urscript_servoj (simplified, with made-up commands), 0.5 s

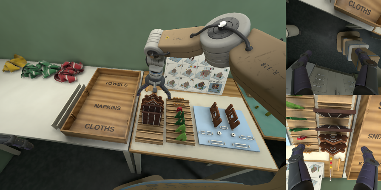R joints 96 4 -125 54 -64 24 76, 496 -185 163, 0 0 -100, 38 93 0, 126, tips 0 -84 140, 0 84 141. L joints 140 51 -129 133 -72 22 -104, 293 331 313, 1 0 -100, 0 -100 0, 121, tips 0 69 146, 0 -69 147. Torso joints 658. Base. Camera 92 -17 673, 63 -17 -76, -26 -97 0
right: servoj([1.6733, 0.0695, -2.1870, 0.9458, -1.1111, 0.4240, 1.3350])
right: rq_move(0)
right: set_thumb([0.000, -0.084, 0.140])
right: set_index([0.000, 0.084, 0.141])
left: servoj([2.4369, 0.8884, -2.2451, 2.3258, -1.2503, 0.3891, -1.8190])
left: rq_move(11)
left: set_thumb([0.000, 0.069, 0.146])
left: set_index([0.000, -0.069, 0.147])
set_torso([0.658])
set_base([0.000, 0.000, 0.0000])

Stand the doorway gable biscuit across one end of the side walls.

right: servoj([1.6530, 0.0501, -2.1961, 0.9157, -1.1011, 0.4192, 1.3344])
left: servoj([2.4366, 0.8893, -2.2455, 2.3248, -1.2500, 0.3894, -1.8211])
left: rq_move(12)
left: set_index([0.000, -0.068, 0.146])
set_base([0.000, 0.000, 0.0002])
